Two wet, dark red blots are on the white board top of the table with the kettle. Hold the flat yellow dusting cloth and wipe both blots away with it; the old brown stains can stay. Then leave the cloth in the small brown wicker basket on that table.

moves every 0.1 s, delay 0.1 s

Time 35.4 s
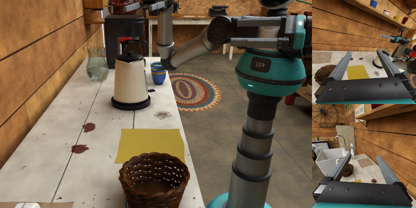C523 R484518487460506409409507540080e515580557 L544526420409507541536463586080e620586402

hold
R501502495502500499500
R503506488506499499500
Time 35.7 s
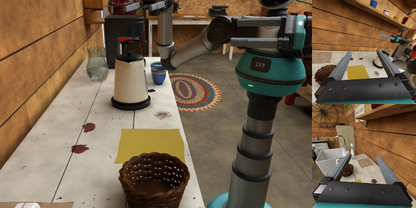C523 R484518486460507409409507540080e515580557 L544526420409507541536463586080e620586402

R506513480510498498500
R508520472514497496500
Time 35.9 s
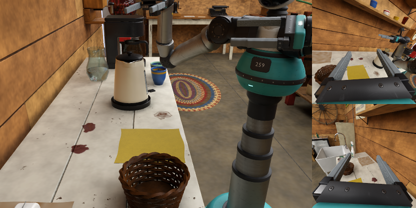C523 R485520483461513409408506540080e514577558 L544526420409507541536463586080e620586402

R510529468516496496500
R510538469517496496500
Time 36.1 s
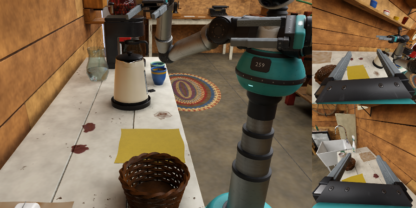C523 R486525476464524410408504538080e512572560 L544526420409507541536463586080e620586402

R509546472516497496500
R507550476514497496500
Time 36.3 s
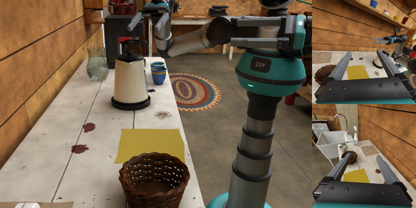C523 R488534470467537413407502536080e510567562 L544526420409507541536463586080e620586402

R506552480512497497500
R506554484511498497500
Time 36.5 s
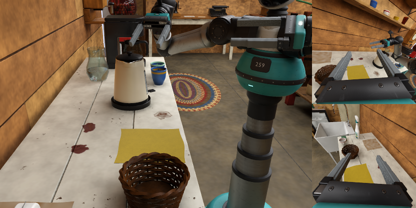C523 R490546464471547417406502534080e510565563 L544526420409507541536463586080e620586402

R505555488510498497500e504500505
R504555490509498498500
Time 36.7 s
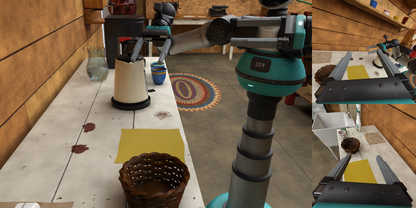C523 R491558461473554420406501533080e510565564 L544526420409507541536463586080e620586402

R503556492508498498500
R503555494507499498500
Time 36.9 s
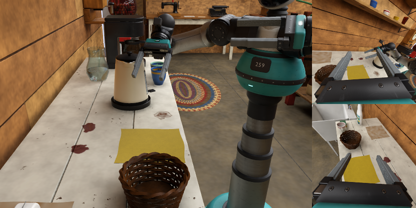C523 R492570459475560424405501531080e511565565 L544526420409507541536463586080e620586402

R502555496506499499500
R502556497506499499500
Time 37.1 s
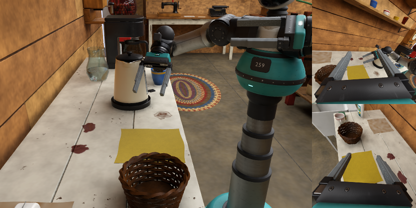C523 R492582457477564426405501531080e512567565 L544526420409507541536463586080e620586402

R502555498506499499500
R501550498505499499500e507514497
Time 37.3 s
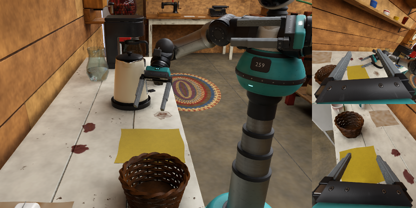C523 R493595457478567429405500530080e514571565 L544526420409507541536463586080e620586402

R502541499503499499500e507512498
R501528500502500499500
